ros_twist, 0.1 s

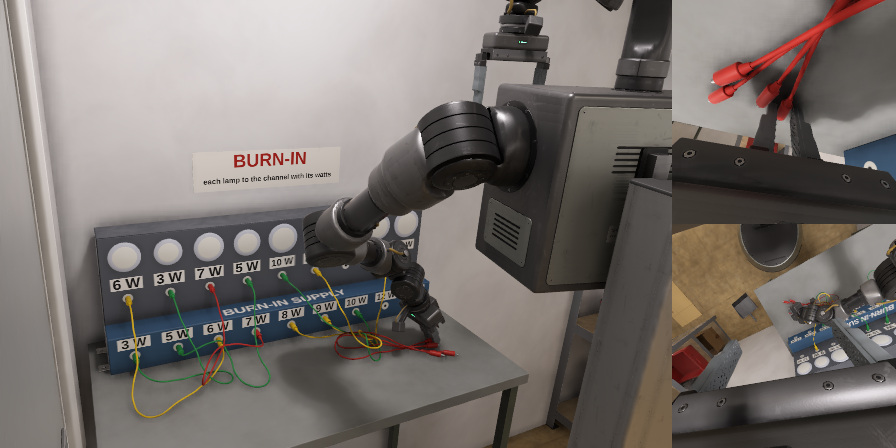R 313 49 634, 0 0 -100, 0 100 0, 110. L 494 52 15, 16 -47 -87, 94 33 0, 17. Base. Camera -603 600 712, 92 -23 -32, -23 -97 5

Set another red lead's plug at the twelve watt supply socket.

right_twist: {linear: {x: 0.000, y: 0.000, z: 0.000}, angular: {x: 0.00, y: 0.00, z: 0.00}}
right_gripper: {position: 0.110}
left_twist: {linear: {x: -0.007, y: -0.002, z: 0.000}, angular: {x: 0.05, y: -0.07, z: 0.01}}
left_gripper: {position: 0.000}
cmd_vel: {linear: {x: 0.000, y: 0.000}, angular: {z: 0.00}}
